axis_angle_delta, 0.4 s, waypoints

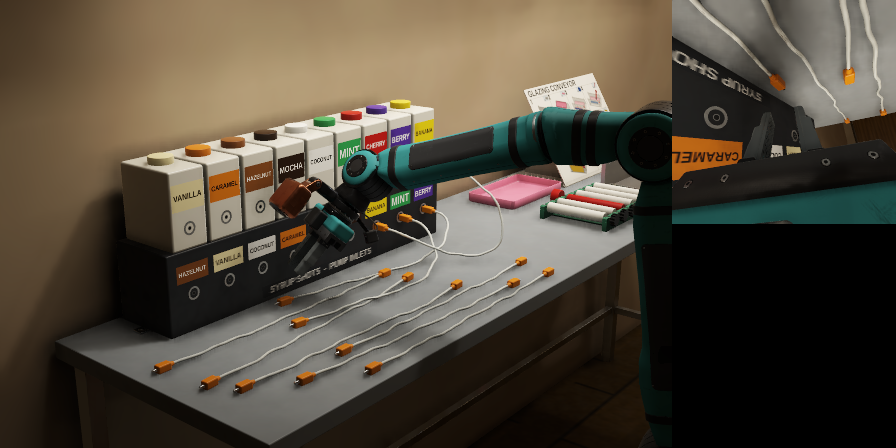R 775 121 82, 44 49 -75, -81 58 -9, 28. Camera -175 1550 700, 49 -82 -30, -86 -51 -2

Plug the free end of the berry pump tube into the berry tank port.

position: 1.9 1.0 -6.1; rotation: -0.34 -0.47 0.81 8.3
